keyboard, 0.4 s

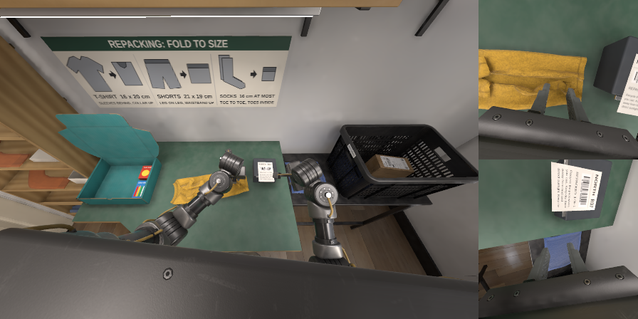R 234 639 351, 8 91 40, -23 -38 90, 35. L -27 689 379, 1 97 25, 100 -1 -2, 33. Base. Head 6 54. Camera 768, 0 81 58, 100 0 0

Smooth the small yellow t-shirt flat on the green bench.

R> d24 r9 s25 i3 q2 l1 L> d24 f14 w19 k5 q5
